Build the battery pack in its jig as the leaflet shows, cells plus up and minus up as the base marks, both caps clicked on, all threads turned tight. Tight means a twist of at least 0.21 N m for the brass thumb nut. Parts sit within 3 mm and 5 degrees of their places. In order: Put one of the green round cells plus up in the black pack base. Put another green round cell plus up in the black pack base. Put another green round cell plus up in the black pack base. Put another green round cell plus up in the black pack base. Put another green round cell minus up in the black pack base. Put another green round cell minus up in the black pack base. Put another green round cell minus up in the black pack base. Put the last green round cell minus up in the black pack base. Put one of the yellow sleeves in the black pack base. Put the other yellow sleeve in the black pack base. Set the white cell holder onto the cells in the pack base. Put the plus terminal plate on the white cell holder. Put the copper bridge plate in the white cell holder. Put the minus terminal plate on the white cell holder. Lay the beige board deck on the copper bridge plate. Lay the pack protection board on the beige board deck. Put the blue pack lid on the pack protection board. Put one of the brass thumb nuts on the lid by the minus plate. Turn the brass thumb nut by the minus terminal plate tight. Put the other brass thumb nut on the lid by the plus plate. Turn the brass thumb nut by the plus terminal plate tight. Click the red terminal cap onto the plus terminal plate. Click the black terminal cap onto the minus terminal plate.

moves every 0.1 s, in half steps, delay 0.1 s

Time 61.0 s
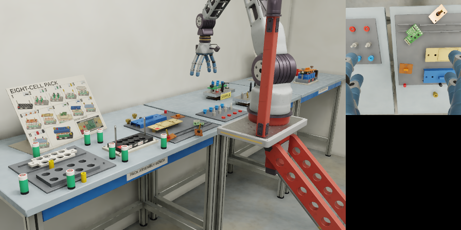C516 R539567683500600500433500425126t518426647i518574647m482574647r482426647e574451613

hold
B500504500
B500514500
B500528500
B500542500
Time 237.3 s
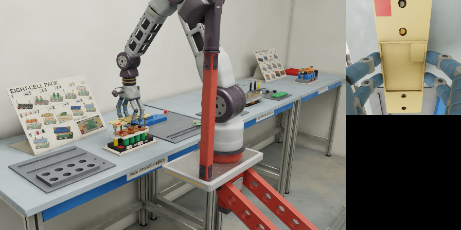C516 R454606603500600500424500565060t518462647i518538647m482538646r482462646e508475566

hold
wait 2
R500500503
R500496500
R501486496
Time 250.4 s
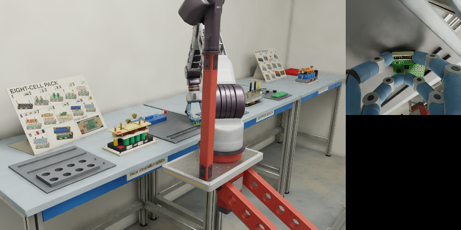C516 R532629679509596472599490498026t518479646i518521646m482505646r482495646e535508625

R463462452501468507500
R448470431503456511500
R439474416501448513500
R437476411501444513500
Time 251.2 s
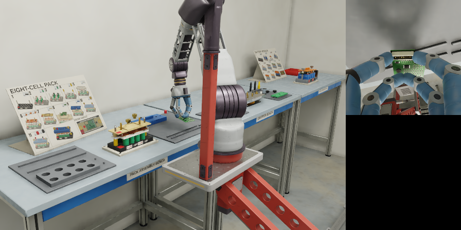C516 R511617652511598483583501556026t518479646i518521646m482505646r482495646e525487601

R437478411503442508500
R435478412501442507500
R437478414501444507500
R437478414501442504500
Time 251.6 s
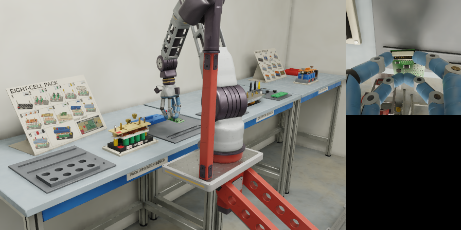C516 R498612634511599490553503585026t518479646i518521646m482505646r482495646e520479586

R438478412501442504500
R435480412501442501500
R435478412501442501500
R435478412501442501500
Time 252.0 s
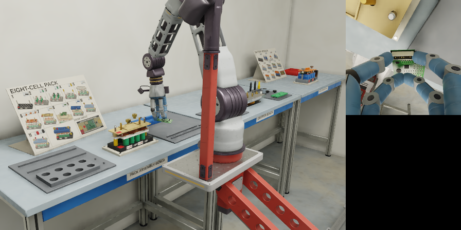C516 R484608616512599497513502599026t518479646i518521646m482505646r482495646e517474572

R438478412501442501500
R437480414500442500500
R437480414500444497500
R435478412501444496500
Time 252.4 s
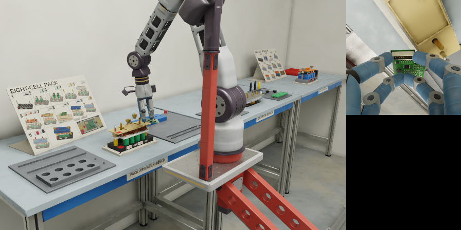C516 R471603598512599504471500596026t518479646i518521646m482505646r482495646e516471560

R437478414501444496500
R444484424500448497500
R452492438499458496500
R469506458500472497500
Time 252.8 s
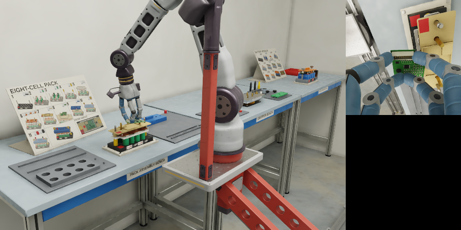C516 R457599580512599510436500577026t518479646i518521646m482505646r482495646e513471552

R482520479499486499500
R496518493500494500500
R499508499
R501500499499500501500
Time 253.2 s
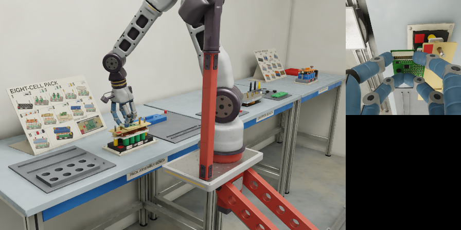C516 R453602575513598512426501567026t518479646i518521646m482505646r482495646e509472550

hold
hold
R499496518501500501500
R497494542504500504500
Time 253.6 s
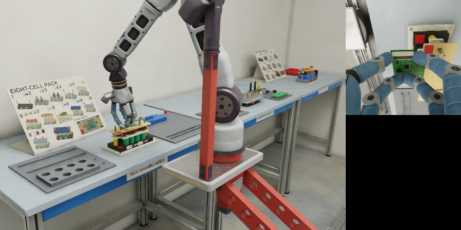C516 R453602574512599511426501567026t518479646i518521646m482505646r482495646e509472550

R497492574507500507500
R497494591507500510500
R497506585506500508500
R497520565506500506500
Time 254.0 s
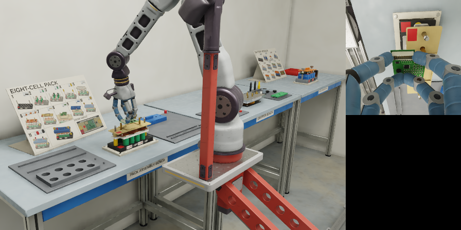C516 R452600588508599515426496567026t518479646i518521646m482505646r482495646e510472554

R499536538506498503500
R500542517
R500532506501500501500
R500516500
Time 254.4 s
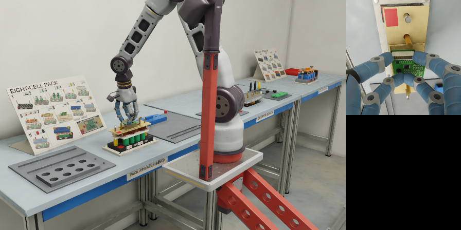C516 R452607597505598518426492566026t518479646i518521646m482505646r482495646e506475559

R500506500
R501504501
R504502504
R506502506
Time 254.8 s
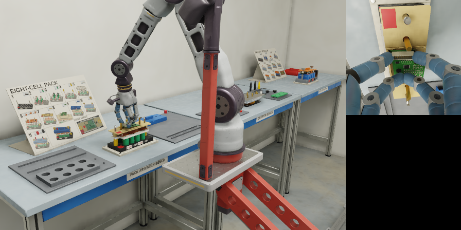C516 R452609598504598518426491567026t518479646i518521646m482505646r482495646e504475560

R504502504501500499500
R503502500
R501502496499500496500
R504502496496500493500
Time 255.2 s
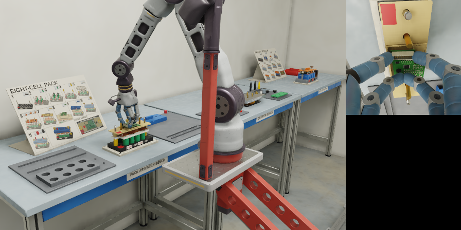C516 R453609598505598519426491567026t518479646i518521646m482505646r482495646e504476560

R501502499492500489500
R497502503489500489500
R494504503
R496502501497500497500
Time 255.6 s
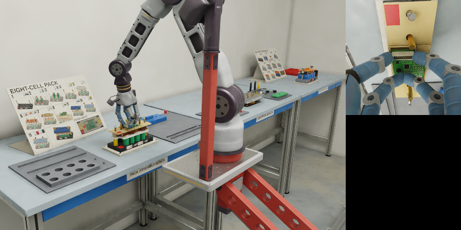C516 R453610598512598513426500567026t518479646i518521646m482505646r482495646e502477562

hold
hold
hold
hold
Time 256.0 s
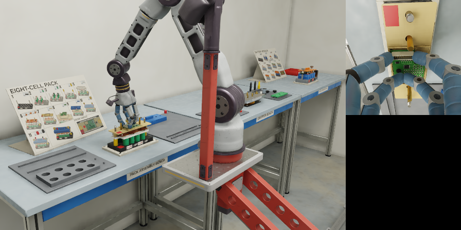C516 R453610598513598512426502567026t518479646i518521646m482505646r482495646e501478563

Rt500510496i500487496m500486493r500514493
R500502500t500499500i500499500m500499500r500501500
R500500500i500501500m500501500r500499500
hold
Rt500500499m500500499r500500499
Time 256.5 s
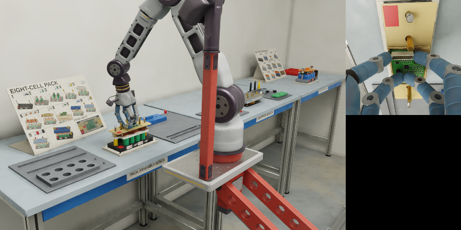C516 R453610598513598512426502567030t518477647i518522647m482507647r482493647e501478563

Rt500499500i500501500m500501500r500499500
Rt500495500i500504500m500504500r500496500
Rt500491500i500509500m500511500r500489500
Rt500493500i500507500m500514500r500486500
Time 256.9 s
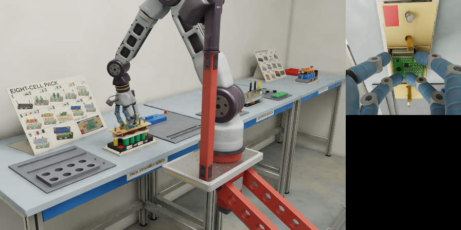C516 R453610598513598512426502567035t518474646i518525647m482509647r482491647e501478563

Rt500497500i500504500m500515500r500485500
R500496500t500501500i500499500r500489500
R500476500t500503500
R500456503t500503500i500497500
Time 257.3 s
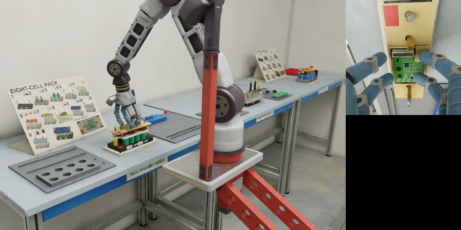C516 R453609598513598512426502567044t518469646i518530647m482524647r482476647e501478562

R501442518t500503500i500497500
R506446540499500501500t500503500
R513466572497500503500
R520494599496500504500t500501500i500499500m500498500r500502500
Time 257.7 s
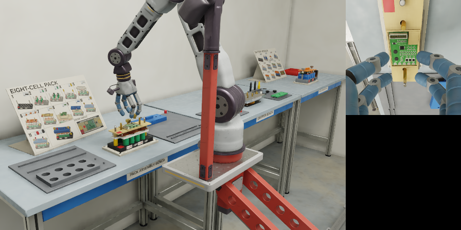C516 R454598603512599511426501567038t518473646i518527647m482526647r482474647e507475561

R522516616494500506500t500503500i500495500m500495500r500506500
R522524622496500507500t500504500
R521530623497500506500t500504500i500495500m500496500
R522530622497500506500t500504500i500497500
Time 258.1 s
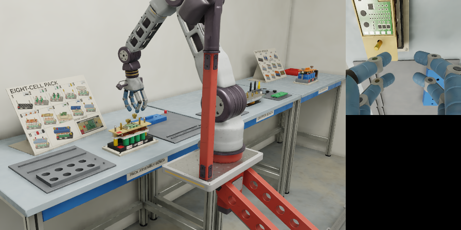C516 R458602628508599508426501567030t518477646i518523647m482522647r482479647e507478573

R522530622497500506500t500504499i500493498m500492498r500508498
R524530623497500506500t500500501i500499500m500499500r500501500
R524530623497500506500t500501500i500497499m500497499r500503499
R522530622496500507500i500502501m500503501r500497501
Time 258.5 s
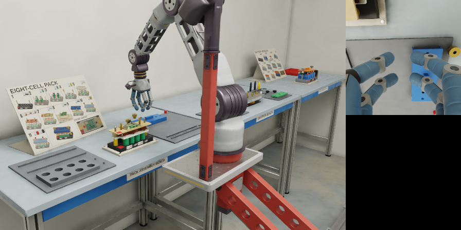C516 R463608653504600504426500567023t518479646i518518646m482517646r482483646e506486589

R520528616496498507500t500501500
R520528605497498506500
R514528576
R508528545r500499500
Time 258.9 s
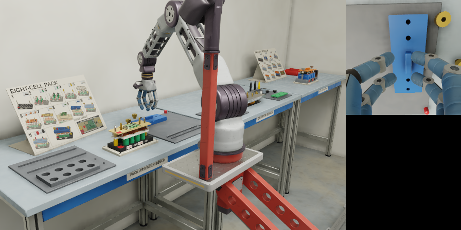C516 R468614676500600501425499566023t518480647i518520646m482520647r482481647e507497606

R503518517501500501500
hold
R500500500
hold
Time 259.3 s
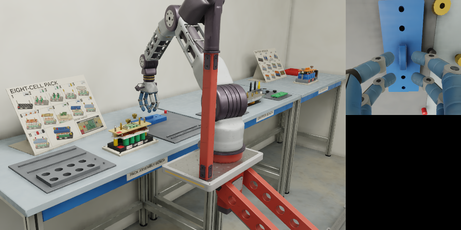C516 R469617680499600501425498566023t518480647i518520647m482520647r482480647e507501610

R500502500
R501520499499500499500
R501538499
R501548499
R501542499
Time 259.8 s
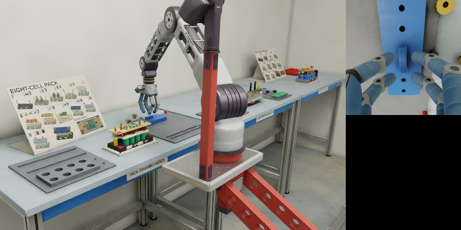C516 R469621680500600501425499566023t518480647i518520647m482520647r482480647e506503612

R500526500
hold
hold
Rt500502500i500498500m500498500r500502500
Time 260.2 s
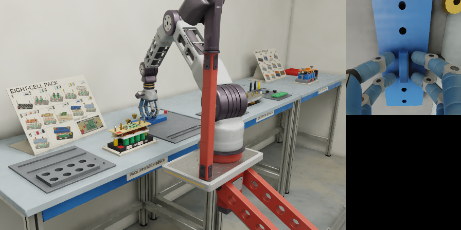C516 R469627679500600501425499566023t518480647i518520647m482520647r482480647e505506614

Rt500505500i500495500m500495500r500506500
hold
Rt500505500i500495500m500494500r500506500
Rt500505500i500495500m500494500r500506500
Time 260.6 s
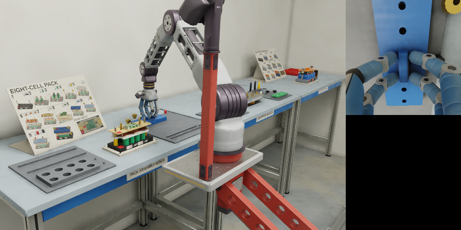C516 R469626679500600501425499566015t518485647i518516647m482516647r482485647e505506614

Rt500505500i500495500m500494500r500506500
Rt500501499i500498499m500497499r500503499
Rt500509496i500487494m500486493r500514493
Rt500517491i500475487m500474486r500526486
Rt500522488i500469482m500468481r500533480
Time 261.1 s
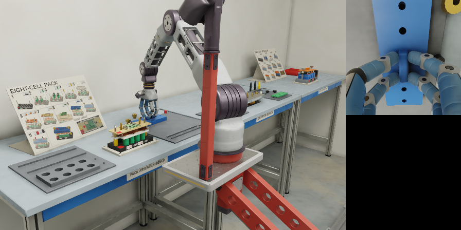C516 R469626679500600501425499566010t518487647i518513647m482513647r482487647e505506613

Ri500470483r500532482
Rr500531482
hold
Rt500520490
hold
R500496500
R496482493
